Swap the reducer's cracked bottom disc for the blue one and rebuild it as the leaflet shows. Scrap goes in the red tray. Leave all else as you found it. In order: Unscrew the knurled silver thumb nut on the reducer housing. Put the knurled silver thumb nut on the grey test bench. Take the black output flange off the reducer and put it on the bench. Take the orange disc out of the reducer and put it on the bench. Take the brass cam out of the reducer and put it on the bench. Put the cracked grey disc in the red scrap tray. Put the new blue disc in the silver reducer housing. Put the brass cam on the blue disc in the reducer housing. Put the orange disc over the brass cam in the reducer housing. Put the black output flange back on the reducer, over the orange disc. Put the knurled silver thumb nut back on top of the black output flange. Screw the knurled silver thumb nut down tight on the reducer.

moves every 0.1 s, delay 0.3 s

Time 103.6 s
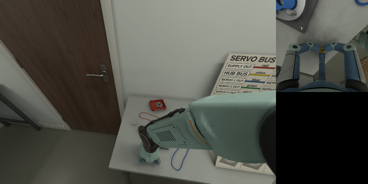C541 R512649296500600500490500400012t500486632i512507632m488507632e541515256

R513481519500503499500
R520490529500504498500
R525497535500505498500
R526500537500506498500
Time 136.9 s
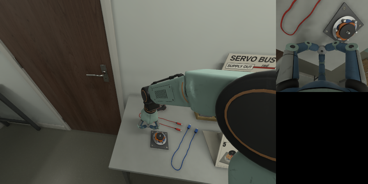C541 R521637334499600501495501400020t500482632i516509631m484508631e546523270

R516504489
R508507495
R502508499
R500508500
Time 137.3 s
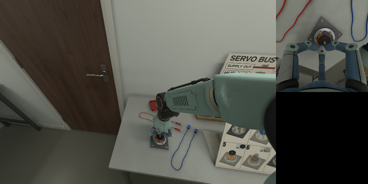C541 R535637324499600500495500400020t500482632i516509631m484508631e553518261

R500505500
hold
hold
hold
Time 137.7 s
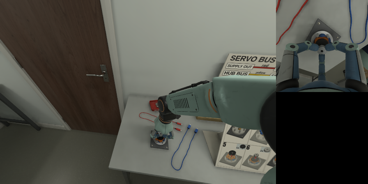C541 R530639321500600500496500400020t500482632i516509631m484508631e547517260

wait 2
R500501500501499500500
hold
R500502499
R500503499
R500504500
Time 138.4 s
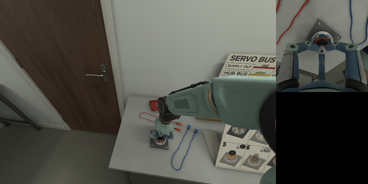C541 R530639321500600501497501400020t500482632i516509631m484508631e547517260

R500504501
R500504500
R500502500
hold
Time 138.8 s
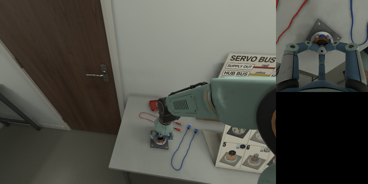C541 R536642324500600501496501400020t500482632i516509631m484508631e552519263

hold
R500500500500504500500t500505498i494496497m506496497
R500500500500510500500t500505497i494495496m507496496
R500501500500521500500
R500501500500533500500i493496496
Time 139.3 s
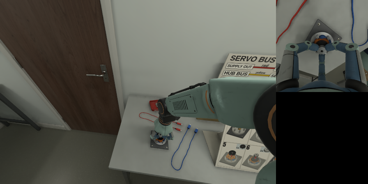C541 R536643324500600501496501400020t500482632i516508631m484508631e552519264

R500500500500544500500m506495496
R500500500500551500500
R500500500500554500500
R500501500499555500500
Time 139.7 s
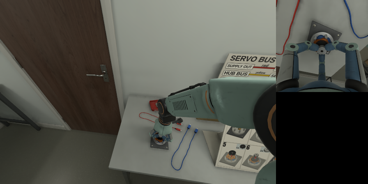C541 R536643324500600501458501409019t500482631i516508631m485509631e552519264

R500501500499556501500
R500500500500556500500
R500500500500556500500
R500500500500556500500
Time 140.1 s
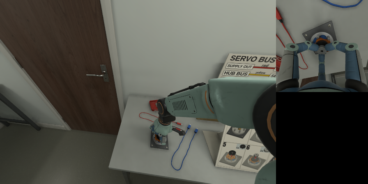C541 R535643324500600500405500469019t500482631i516508631m484508631e552519264

R500500500500555500500
R500501500500555500500
R500501500500556500500
R500500500500555500500
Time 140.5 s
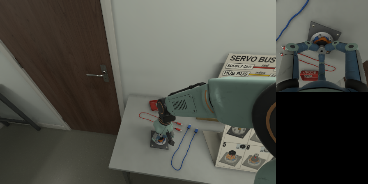C541 R530641321500600500409500541019t500482631i516508631m484508631e547518262

R500500500500556500500
R500500499500556501500
R500500499500556501500
R500500500500557500500
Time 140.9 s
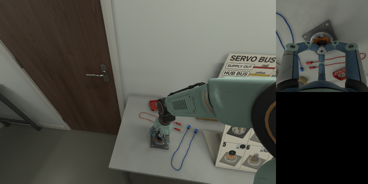C541 R536643324500600500480500598019t500482631i516508631m484508631e552519264

R500501500500555500500
R500501500500555500500
R500500500500556500500
R500500500500556500500
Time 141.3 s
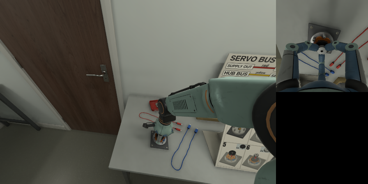C541 R530641321500600500552500586019t500482631i516508631m484508631e547518262

R500500500500555500500
R500500500500556500500
R500500500500556500500
R500500500500554500500
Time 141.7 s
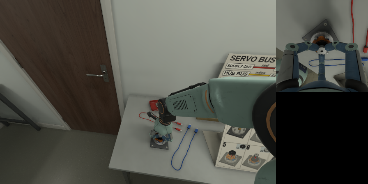C541 R530641321500600500600500509019t500482631i516508631m484508631e547518262

R500501500500544500500
R500500500500532500500
R500500500500517500500
hold
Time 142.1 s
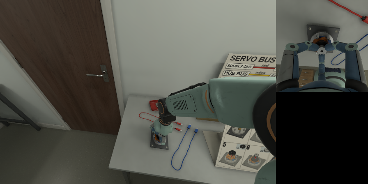C541 R536643324500600501574501433019t500482631i516508631m484508631e552519264

hold
R500500500500496500500t500504498i495497497m505497497
R500500500500491500500t500501499i498499499m502499499
R500500500500480500500t500499500i501500500m499501500
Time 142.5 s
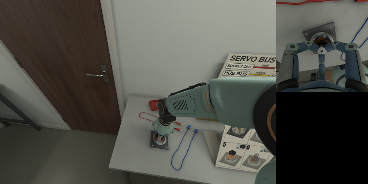C541 R536643324500600501558501418019t500482631i516508631m484508631e552519264

R500500500500467500500t500497500i502501500m498502500
R500500500500456500500
R500501500500448500500m499501500
R500500500500445500500i501500500
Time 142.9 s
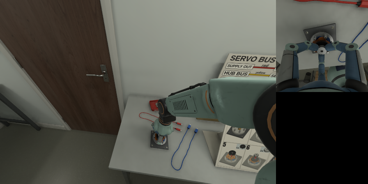C541 R530641321500600501571501429021t500481632i516509632m483508632e547518261

R500500500500444500500
R500500500500444500500
R500500500500445500500
R500500500500444500500m499501500
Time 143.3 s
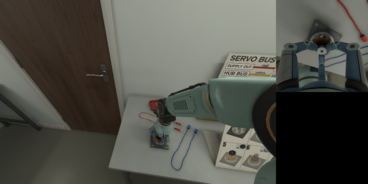C541 R530642321500600500600500495025t500479632i518510632m482509632e547518262

R500500500500444500500i500501500
R500500500500444500500t500500501m499501501
R500500500500444500500
R500499500500444500500
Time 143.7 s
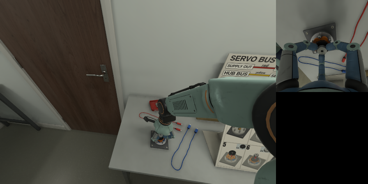C541 R530642321500600500570500571026t500479632i518510632m482509632e547518262

R500499500500445500500
R499500500500445500500i501500501
R500500500500444500500
R500500500500443500500t500499500
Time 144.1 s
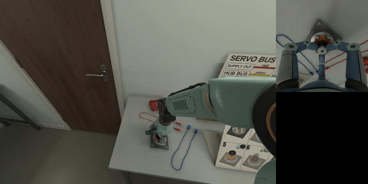C541 R530641321500600500492500600027t500479632i518511632m481510632e547518262

R500500500500444500500
R500500500500444500500
R500500500500444500500
R500500500500445500500
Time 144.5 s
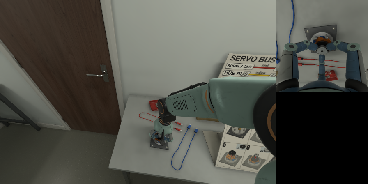C541 R530641321500600500415500552027t500478632i519510633m481510633e547518262

R500500500500445500500
R500500500501445500500
R500500500501445500500
R500500500500445500500
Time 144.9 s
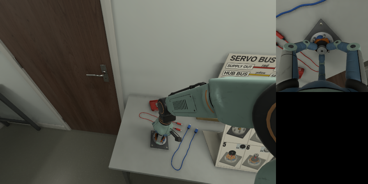C541 R530641321500600500402500480028t500478633i519510633m481510633e547518262

R500500500500447500500
R500500500500456500500
R500499500500468500500
R500500500500482500500
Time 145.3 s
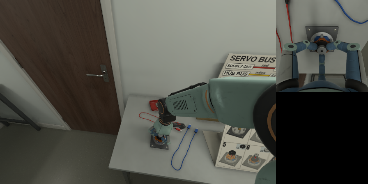C541 R536643324500600500449500414028t500478633i519510633m481510633e552519264

R500500500
hold
hold
R500500500500504500500t500505500i495498500m505498500
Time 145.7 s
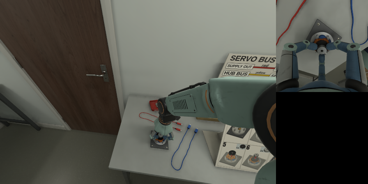C541 R536643324500600500496500400028t500478633i519510633m481510633e552519264

R500500500500510500500
R500500500500521500500t500505500i495498500
R500500500500533500500t500499499i499499499m501500499
R500500500500544500500t500502498i495498497m504497497
